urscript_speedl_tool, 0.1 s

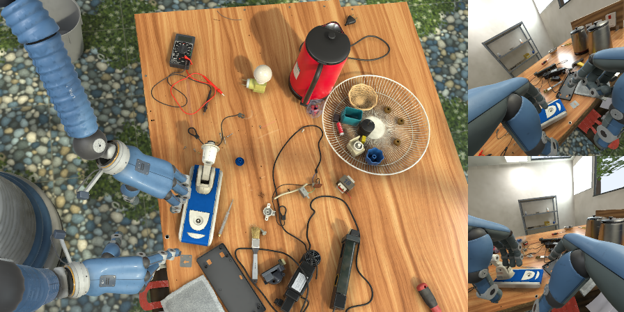R -80 1598 375, 34 73 59, 94 -19 -30, 103, tips 27 -13 198, 26 163 199, 11 70 120, -18 64 106. L -63 1584 499, 6 100 -6, -99 6 12, 90, tips 26 -17 198, 37 -133 200, 7 -133 200, -22 -134 193. Camera 1749, 10 92 38, 99 -10 0

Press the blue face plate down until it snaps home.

halt
